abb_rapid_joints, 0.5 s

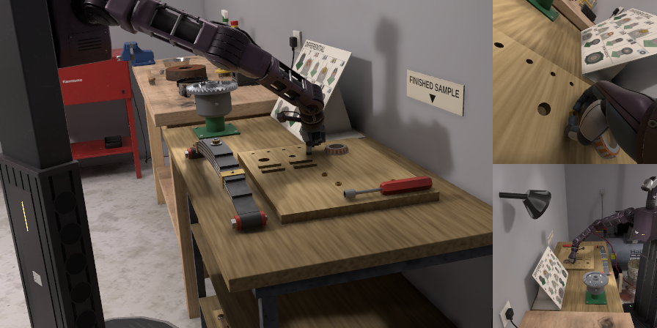R joints 50 57 -85 48 141 -38 -84, 490 -404 19, 0 1 -100, 78 62 0, 4, tips 14 26 90, 15 48 91, 6 36 60, -8 34 54, -18 33 49. Torso joints 790. Base. Camera -706 -1460 514, 64 71 -31, 72 -69 -7
MoveAbsJ [49.6,57.0,-84.7,48.4,141.3,-38.3,-83.6], vmax, fine, tool0;
g_MoveTo 3.7;
Set_thumb [14.5,25.9,89.7];
Set_index [15.5,48.0,90.6];
Set_middle [5.6,36.5,60.5];
Set_ring [-8.3,33.6,53.9];
Set_little [-17.7,32.6,49.1];
Set_torso [790.4];
Set_base [0.0,0.0,0.0];

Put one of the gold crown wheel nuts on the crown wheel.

MoveAbsJ [53.2,61.4,-86.8,56.1,137.2,-37.1,-77.2], vmax, fine, tool0;
g_MoveTo 0.0;
Set_thumb [14.6,29.9,88.1];
Set_index [16.6,42.9,88.7];
Set_middle [5.6,36.5,56.2];
Set_ring [-8.3,33.5,50.8];
Set_little [-16.9,32.6,46.2];
Set_base [-0.1,0.1,0.0];
